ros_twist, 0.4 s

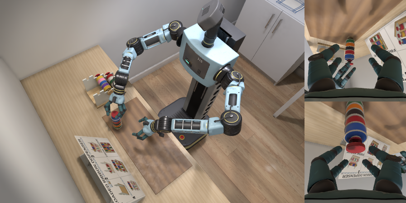R 653 -60 196, 54 35 -77, -53 85 2, 60, tips 19 -38 131, 19 39 131, -19 26 129, -19 -26 129. L 579 98 181, 33 -54 -78, 85 53 0, 72, tips 19 44 131, 19 -44 131, -19 -44 131, -19 44 131. Base. Camera 860 524 1333, -33 -40 -86, -81 59 4

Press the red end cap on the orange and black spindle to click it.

right_twist: {linear: {x: 0.001, y: -0.001, z: 0.003}, angular: {x: 0.00, y: 0.00, z: 0.00}}
right_gripper: {position: 0.056}
right_thumb: {thumb_x: 0.000, thumb_y: 0.003, thumb_z: 0.000}
right_index: {index_x: 0.000, index_y: -0.005, index_z: 0.000}
right_middle: {middle_x: 0.000, middle_y: 0.003, middle_z: 0.000}
right_ring: {ring_x: 0.000, ring_y: -0.003, ring_z: 0.000}
left_twist: {linear: {x: 0.000, y: 0.000, z: 0.000}, angular: {x: 0.00, y: 0.00, z: 0.00}}
left_gripper: {position: 0.071}
left_thumb: {thumb_x: 0.000, thumb_y: 0.000, thumb_z: 0.000}
left_index: {index_x: 0.000, index_y: 0.000, index_z: 0.000}
left_middle: {middle_x: 0.000, middle_y: 0.000, middle_z: 0.000}
left_ring: {ring_x: 0.000, ring_y: 0.000, ring_z: 0.000}
cmd_vel: {linear: {x: 0.000, y: 0.000}, angular: {z: 0.000}}
